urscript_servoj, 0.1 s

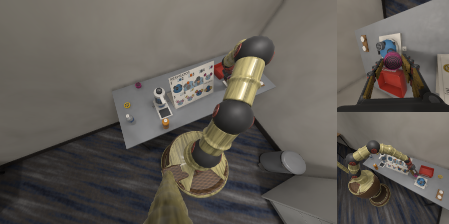R joints 36 27 34 77 -56 30 5, 554 -527 154, 5 -55 -83, -7 83 -55, 56. Torso joints 266. Base. Camera 37 171 935, 40 -10 -91, -25 -97 0
servoj([0.6350, 0.4781, 0.5881, 1.3389, -0.9692, 0.5254, 0.0894])
rq_move(148)
set_torso([0.266])
set_base([0.000, 0.000, 0.0000])

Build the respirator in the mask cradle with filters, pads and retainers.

servoj([0.6652, 0.5323, 0.6161, 1.2789, -1.0500, 0.4960, 0.1340])
rq_move(166)
set_base([0.000, 0.000, 0.0001])
